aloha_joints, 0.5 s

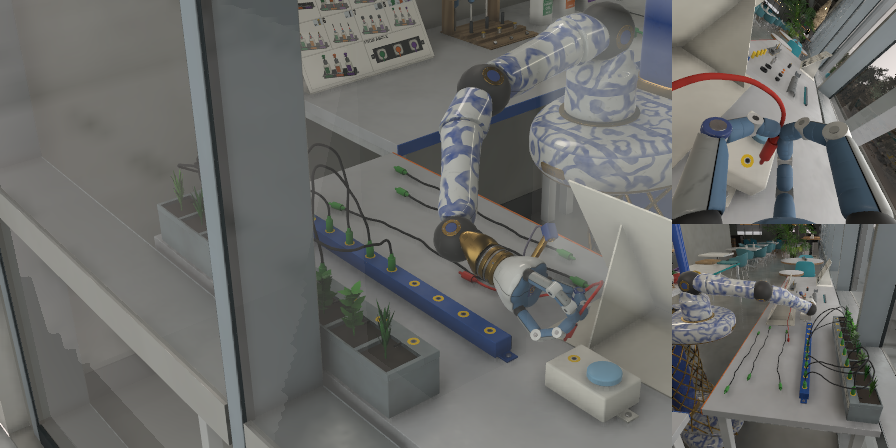R joints 1 91 54 53 35 50 -36, 603 452 122, -8 98 -16, 99 10 10, 2, tips 0 -13 132, 2 2 133, -9 6 131. Torso joints 576. Base. Camera 1644 1354 1013, -50 -73 -47, -81 59 -5
[0.026, 1.594, 0.946, 0.918, 0.611, 0.870, -0.621, 0.01, 0.000, -0.013, 0.132, 0.002, 0.002, 0.133, -0.009, 0.006, 0.131, 0.576, 0.000, 0.000, 0.000]

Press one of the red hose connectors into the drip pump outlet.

[0.021, 1.641, 0.966, 0.909, 0.619, 0.871, -0.670, 0.00, 0.000, -0.009, 0.130, -0.006, -0.003, 0.127, -0.005, 0.003, 0.128, 0.576, 0.000, 0.000, 0.000]
